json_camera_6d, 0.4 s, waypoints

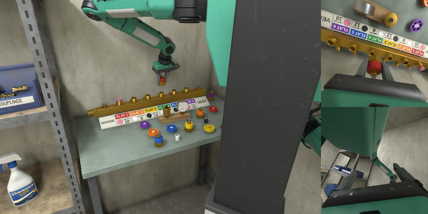R 332 -57 715, -77 -64 -1, 57 -69 44, 110. L 6 -141 1220, -12 75 66, -87 24 -43, 38. Base. Camera 609, -2 -89 -45
{"right": {"position": [0.332, -0.057, 0.715], "rotation": [0.291, -0.330, -0.898, 0.571, -0.693, 0.440], "gripper": 0.110}, "left": {"position": [0.006, -0.141, 1.220], "rotation": [0.479, 0.621, -0.621, -0.870, 0.241, -0.430], "gripper": 0.038}, "base": [0.000, 0.000, 0.000]}

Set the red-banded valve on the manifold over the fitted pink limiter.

{"right": {"position": [0.332, -0.057, 0.714], "rotation": [0.290, -0.331, -0.898, 0.571, -0.694, 0.440], "gripper": 0.110}, "left": {"position": [-0.137, -0.109, 1.189], "rotation": [0.648, 0.569, -0.507, -0.741, 0.316, -0.593], "gripper": 0.028}, "base": [0.000, 0.000, 0.000]}
